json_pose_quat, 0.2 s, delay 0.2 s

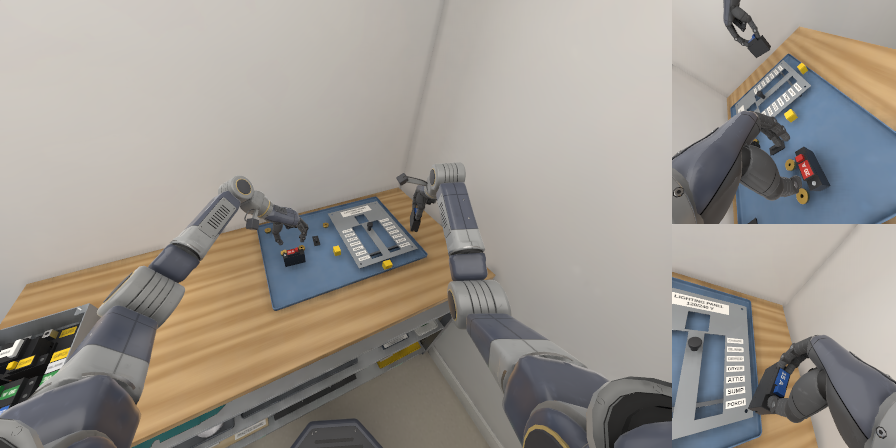R 706 -320 171, 0 0 -100, 97 -26 0, 39, tips 15 18 124, 24 72 126, 6 72 125, -10 43 56, -22 42 51. L 633 118 127, 0 0 -100, -25 97 0, 53, tips 15 -13 125, 24 -80 126, 7 -81 126, -9 -40 66, -21 -39 59. Base. Head -3 43. Camera 119 -5 672, 73 -4 -68, -5 -100 0
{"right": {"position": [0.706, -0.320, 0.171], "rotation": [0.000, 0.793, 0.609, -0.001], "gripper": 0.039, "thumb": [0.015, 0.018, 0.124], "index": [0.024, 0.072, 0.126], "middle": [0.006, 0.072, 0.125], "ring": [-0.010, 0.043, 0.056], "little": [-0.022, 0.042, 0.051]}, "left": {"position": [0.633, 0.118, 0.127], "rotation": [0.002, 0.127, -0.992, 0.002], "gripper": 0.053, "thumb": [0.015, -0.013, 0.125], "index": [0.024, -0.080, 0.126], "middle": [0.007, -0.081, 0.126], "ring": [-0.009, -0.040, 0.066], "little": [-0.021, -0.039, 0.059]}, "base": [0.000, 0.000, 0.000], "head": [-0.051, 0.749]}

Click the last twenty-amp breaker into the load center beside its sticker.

{"right": {"gripper": 0.024, "thumb": [0.018, 0.046, 0.118], "index": [0.023, 0.059, 0.123], "middle": [0.005, 0.059, 0.122], "ring": [-0.010, 0.043, 0.057], "little": [-0.021, 0.041, 0.051]}, "left": {"position": [0.632, 0.119, 0.075], "thumb": [0.015, -0.012, 0.125], "middle": [0.007, -0.081, 0.125], "ring": [-0.010, -0.040, 0.065]}}
